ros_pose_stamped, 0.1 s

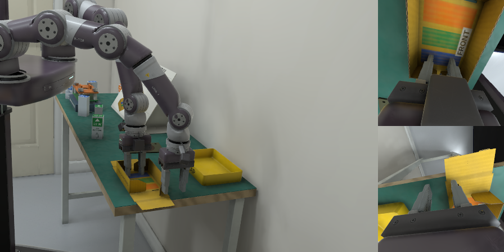R 575 -203 829, 0 0 -100, -86 -51 0, 46. L 432 -96 815, 7 -11 -99, -86 -51 0, 35. Base. Camera 669 -1253 1367, -6 95 -31, 99 10 10
right_pose: {position: {x: 0.5751, y: -0.2030, z: 0.8295}, orientation: {x: -0.868, y: 0.496, z: 0.001, w: 0.001}}
right_gripper: {position: 0.0459}
left_pose: {position: {x: 0.4325, y: -0.0961, z: 0.8153}, orientation: {x: 0.868, y: -0.492, z: 0.056, w: 0.031}}
left_gripper: {position: 0.0354}
base: {forward: 0.0000, left: 0.0000, turn_left: 0.000}

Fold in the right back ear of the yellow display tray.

right_pose: {position: {x: 0.5565, y: -0.1926, z: 0.8274}, orientation: {x: -0.869, y: 0.496, z: 0.006, w: -0.002}}
right_gripper: {position: 0.0582}
left_pose: {position: {x: 0.4324, y: -0.0956, z: 0.8087}, orientation: {x: 0.868, y: -0.492, z: 0.058, w: 0.031}}
base: {forward: -0.0001, left: 0.0001, turn_left: 0.000}
